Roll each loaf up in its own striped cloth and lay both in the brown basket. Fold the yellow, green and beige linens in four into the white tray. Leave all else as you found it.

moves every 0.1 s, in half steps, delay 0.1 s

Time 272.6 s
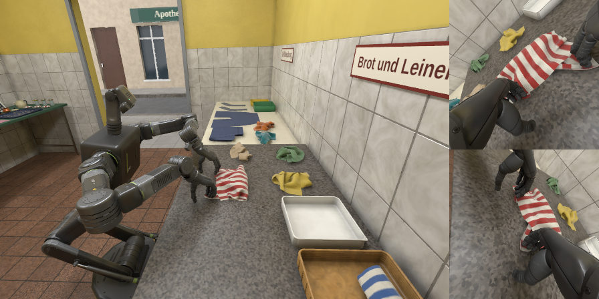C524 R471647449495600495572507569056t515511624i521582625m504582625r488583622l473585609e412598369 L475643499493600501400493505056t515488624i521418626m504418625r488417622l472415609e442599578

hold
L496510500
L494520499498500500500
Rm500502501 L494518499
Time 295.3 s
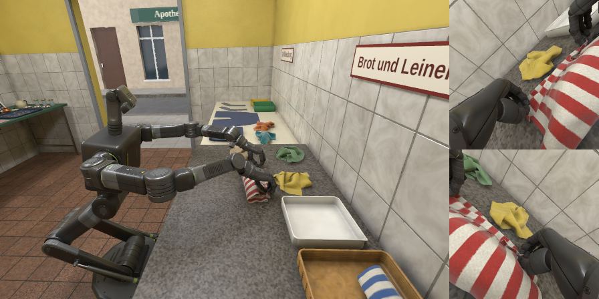C524 R543644457524597505596476517019t515530624i521565626m506565625r486568623l471569610e443600404 L542644515523597493407524527017t515467624i522436625m505435625r487434622l471432610e445610572

Rt500495500i500505500m499505500l502504500 Lm499495500r501494499l501496499
Rl501503500 Lt500503500
Ri500499500 Lr500498500
Ri500499500 Ll500499500
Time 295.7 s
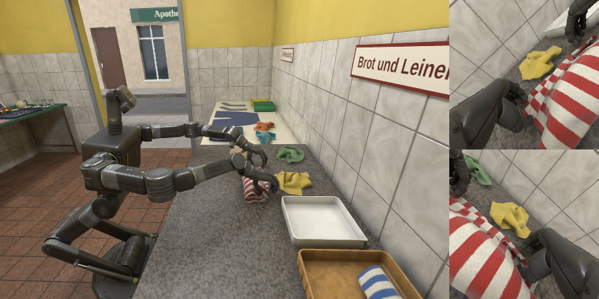C524 R543644457524597505596476517036t515521624i521572625m504572625r487573622l473575609e443600404 L541644515523597493407524527036t515479624i521428625m504428625r488427621l472425609e445610572

hold
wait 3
R498490500t500495500i500505500m500505500r500505500l500505500 L497480506t500504500i500495500m500496500r500496500l500496500e500486500
R500482498t500490500i500511500m500511500r500511500l500511500 L499460510498504498500t500507500i500493500m500493500r500493500l500493500
R500470498498500500500t500489500i500511500m500511500r500511500l500509500 L500442516498508496500
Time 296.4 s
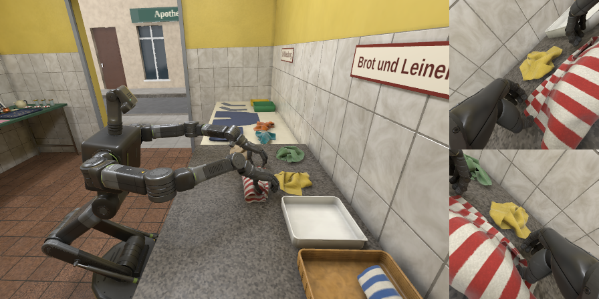C524 R543643457524597505595476517045t515517624i521577626m504577625r487577622l473580610e443600404 L542640516524597493407525528043t515482624i521424625m504424626r488423622l472422609e444607573

R500468498 L500442522498514496500
R500464496l500503500 L499452528497520494500
R499466494 L497466530495524493500
R497466494500500502500 L495476530495526493500
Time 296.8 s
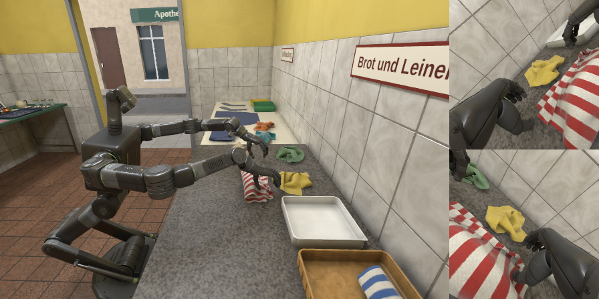C524 R544636456524597504595476517059t515509624i521584625m504584625r487584622l472587609e443597405 L542631521526596487413529539049t515485624i521421625m504421626r488420621l472418609e443606578

R495466491 L495476530495528493500
R493466491500502504500 L497480532495528493500
R489468489 L496482534495526493500
R487470489500502504500 L494484536495526493500
